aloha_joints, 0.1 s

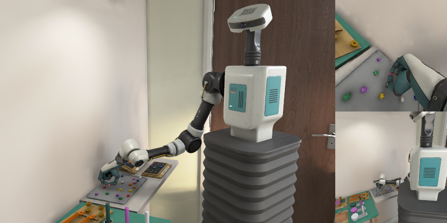R joints 4 22 86 -8 -62 51, 452 -448 850, 3 -3 -100, 71 -70 4, 2, tips 18 33 107, 19 58 108, 7 44 69, -10 41 62, -21 39 56. Torso joints 453. Base. Camera 883 671 1445, -56 -80 -19, -82 57 0
[0.061, 0.379, 1.500, -0.138, -1.081, 0.884, 0.03, 0.018, 0.033, 0.107, 0.019, 0.058, 0.108, 0.007, 0.044, 0.069, -0.010, 0.041, 0.062, -0.021, 0.039, 0.056, 0.453, 0.000, 0.000, 0.000]

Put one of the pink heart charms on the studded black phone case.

[-0.012, 0.404, 1.601, -0.178, -1.191, 1.039, 0.00, 0.018, 0.034, 0.106, 0.019, 0.055, 0.107, 0.007, 0.044, 0.069, -0.010, 0.041, 0.062, -0.021, 0.039, 0.057, 0.453, 0.000, 0.000, 0.000]
